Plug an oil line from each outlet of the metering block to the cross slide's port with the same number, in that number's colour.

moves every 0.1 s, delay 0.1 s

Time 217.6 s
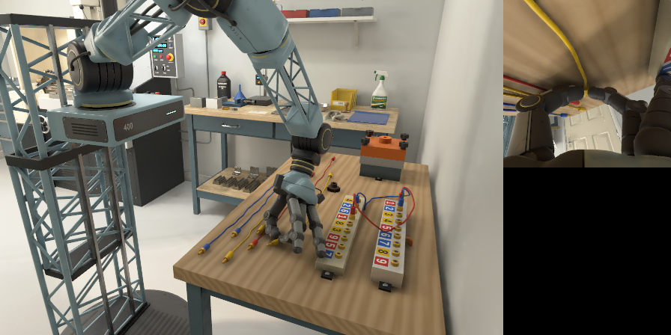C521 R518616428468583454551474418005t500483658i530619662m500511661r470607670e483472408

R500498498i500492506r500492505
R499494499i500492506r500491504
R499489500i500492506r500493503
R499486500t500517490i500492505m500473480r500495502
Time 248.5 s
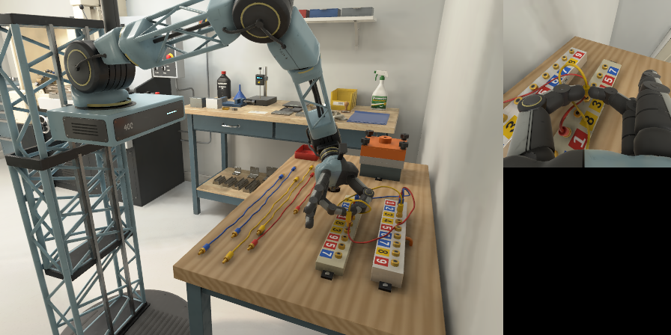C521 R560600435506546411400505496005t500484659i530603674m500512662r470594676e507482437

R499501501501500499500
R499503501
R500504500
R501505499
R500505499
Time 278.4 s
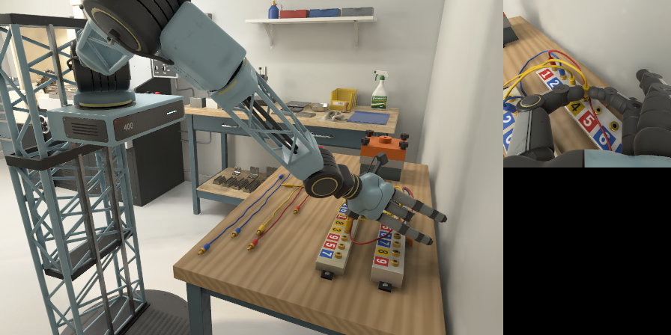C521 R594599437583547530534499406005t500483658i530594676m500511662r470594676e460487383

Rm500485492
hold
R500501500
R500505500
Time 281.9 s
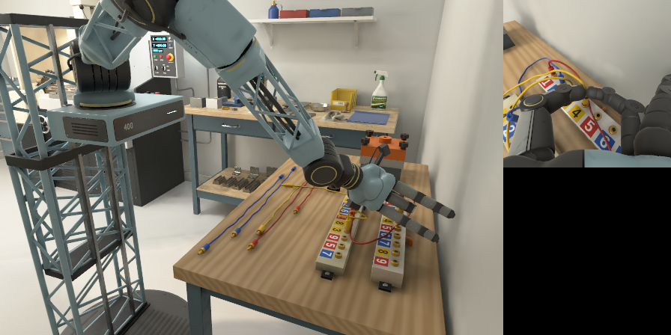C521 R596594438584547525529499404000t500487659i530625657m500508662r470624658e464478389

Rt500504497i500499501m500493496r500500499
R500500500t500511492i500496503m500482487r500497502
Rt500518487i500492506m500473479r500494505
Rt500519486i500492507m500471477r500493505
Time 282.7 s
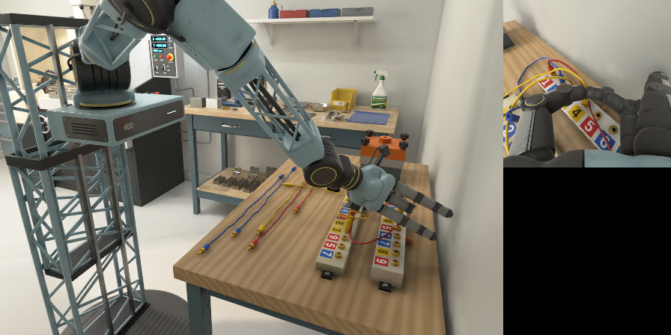C521 R596595438585547525529499404000t500488659i530609670m500506661r470607671e464479388

R500513500
R500515500i500503498
R499516500r500499500
R498516500
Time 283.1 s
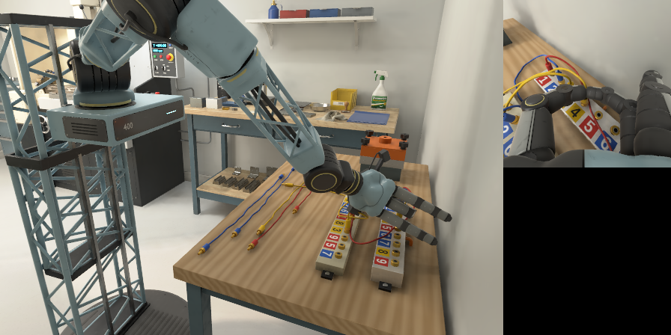C521 R597598438585547525529499404000t500488659i530604673m500506660r470609670e465482388

R497519500
R497519500r500495503
R497519500m500472479r500493504
hold
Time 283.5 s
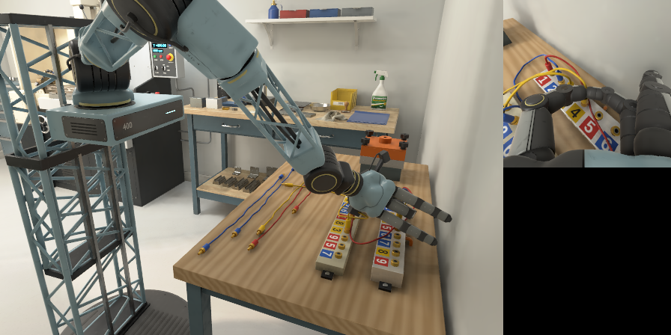C521 R597598438585547525529499404000t500488658i530604673m500507660r470604672e466482388

Rt500518488
Rr500497501
hold
Ri500505497r500498501
R497512500t500514490m500477484r500503498e499508497
R496502500t500502497i500509494m500494494r500515491e497500498
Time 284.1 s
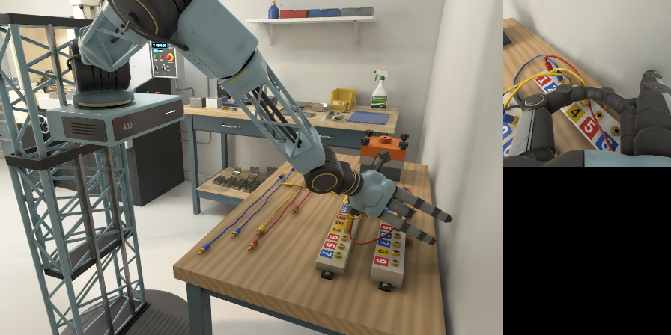C521 R597598438585547525529499404000t500488658i530604673m500507660r470598675e466482388

R493495499t500490499i500514490m500512499r500521486e493494497
R489489497t500487500i500511491m500516500r500519487e489490496
R486483496500501499500t500487500m500517501r500514490e486484497
R485476496500501500500t500492501i500505496m500509502r500508493e484476499
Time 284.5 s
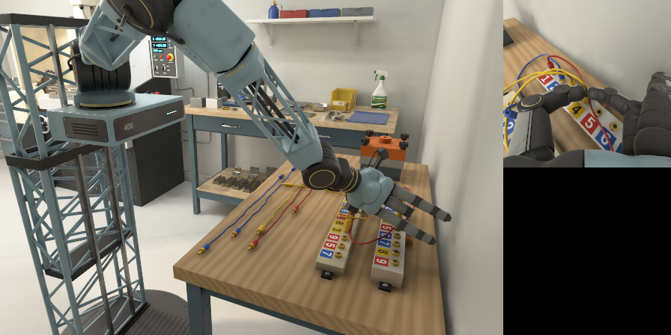C521 R594595437584548525529499404014t500480658i530616665m500517659r470619662e462477388

R484472498499501503500t500497500i500506495e485466505
R485470502498502505500i500505496r500502498e492454517
R485473508497503507500i500505496m500499500e501446531
R486478515497503509500i500505496
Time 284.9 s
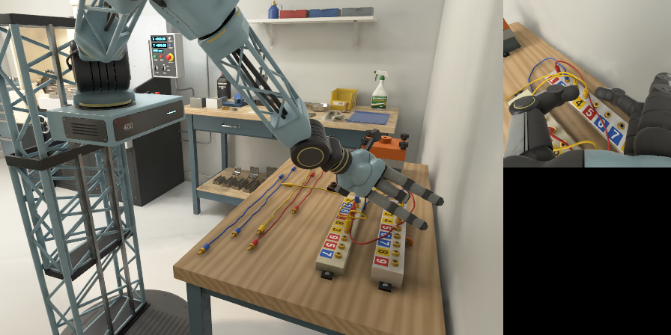C521 R587583437583552521526498403025t500475657i530618663m500523660r470625657e458458395

R485483519497503510500i500505496
R486488519497503509500i500504497
R488492518497503509500
R489494517497503509500
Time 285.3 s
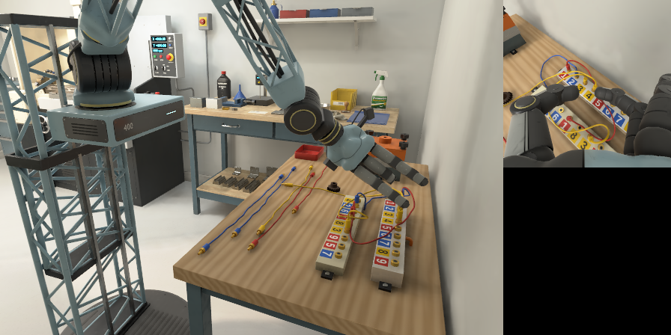C521 R580576445576563515522498402025t500475658i530624658m500523660r470625656e462439414

R489495517497503509500
R489496517497503509500
R490496516497504509500
R491497516497504508500
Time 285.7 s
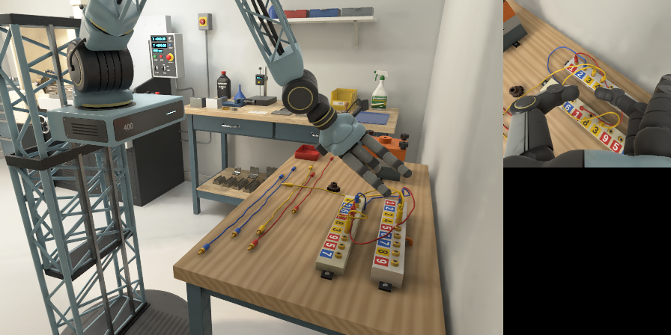C521 R576575451569572511518497402025t500475658i530624658m500523660r470625656e466429430

R490497516497503508500
R490498516497503509500
R490498516497504510500
R490498517497504511500
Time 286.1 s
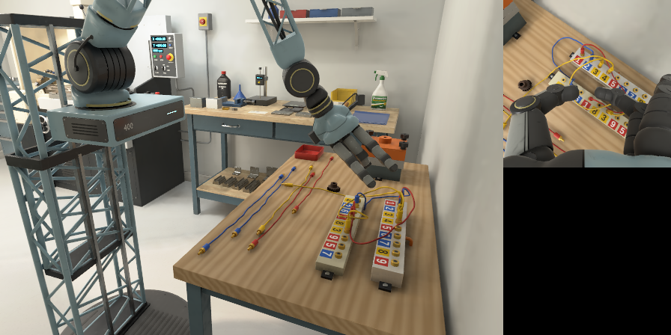C521 R571574458559580504513495401025t500475658i530624658m500523660r470625656e470419457

R490498518497505511500
R488499519497505512500
R487499522497505513500
R486499524497506515500e502496532
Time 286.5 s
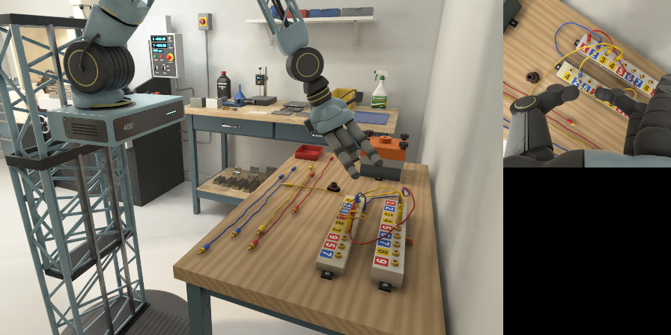C521 R565573466545589497507494400025t500475658i530624658m500523660r470625656e470415474

R484500526498507517500e504500521
R484502526498507518500e506503511
R483504528498507518500e509507502
R484504527498507518500e513511494
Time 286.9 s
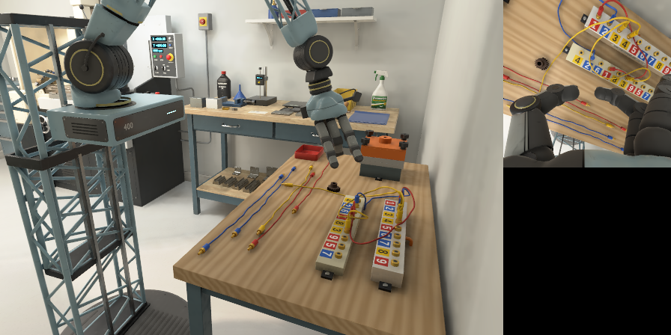C521 R559573476526596492499492400025t500475658i530624658m500523660r470625656e471415480

R484505527499507518500e517514489
R484507527500507517500e521518485
R484510527500508517500e524522482
R484512527501508518500e527527480
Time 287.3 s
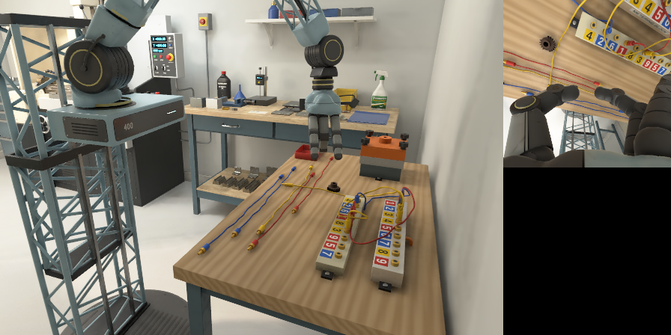C521 R550576489497599489490488401025t500475658i530624658m500523660r470625656e480422475

R483514527502508518500e529532478
R482517528502507517500e531537477
R482521529502507517500e532542476
R483524528502508516500e532546478
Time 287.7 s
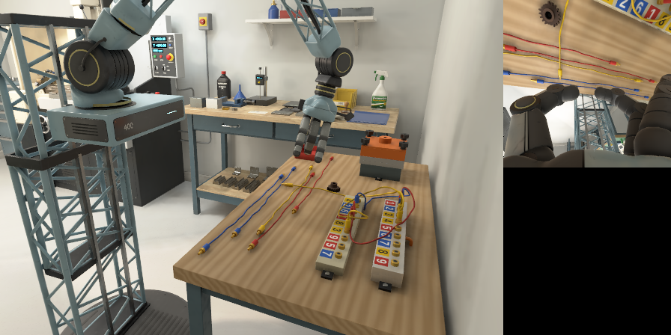C521 R543581500474596491482486403025t500475658i530624658m500523660r470625656e489432469

R483527526503508515500
R485527523503506513500e526541489
R487527519502504510500e523543483
R491524513502503507500e517540479
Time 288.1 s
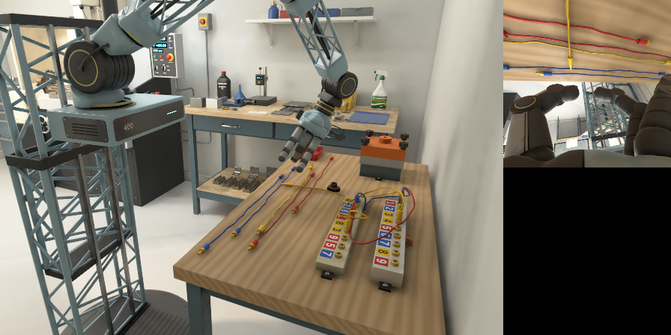C521 R535593512451587498475484405025t500475658i530624658m500523660r470625656e504455461

R494520508502503504500e511533480
R496513505e507523484
Re503513488
R500501500
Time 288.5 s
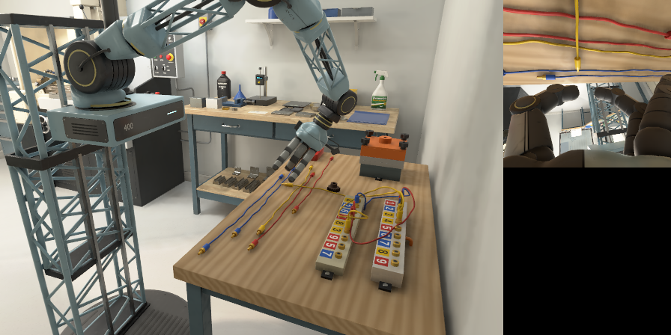C521 R532601515447585501472484405025t500475658i530624658m500523660r470625656e507466454

hold
hold
R501505501
R502511502
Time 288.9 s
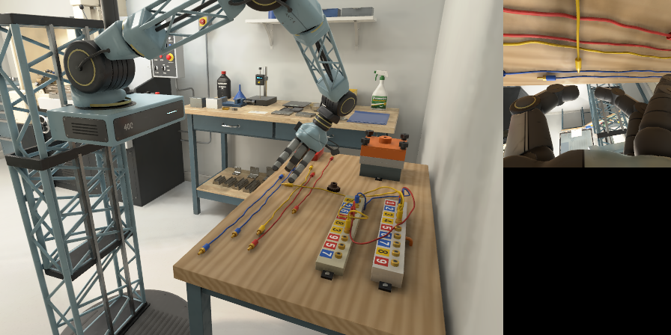C521 R532601516447585501472484405025t500475658i530624658m500523660r470625656e507466454

R502516503500501500500
R502517503
R502518503500501500500
R502517503
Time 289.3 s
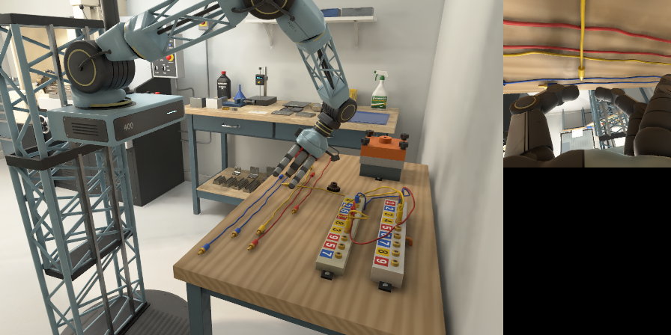C521 R533608517447585502471484406025t500475658i530624658m500523660r470625656e510472455

R501516502
R500513500
R499511499
R500509500
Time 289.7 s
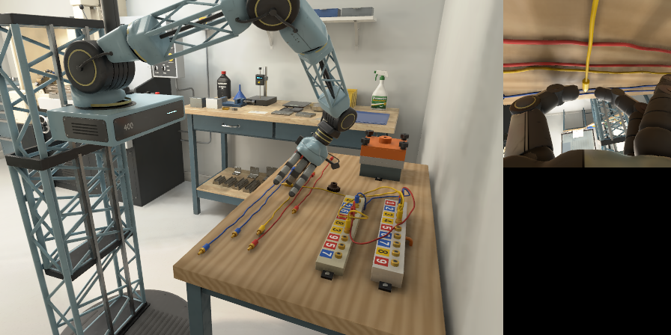C521 R533615517447584502471484406025t500475658i530624658m500523660r470625656e512477456

R500507500
R500505499
R500505499t500499502
hold
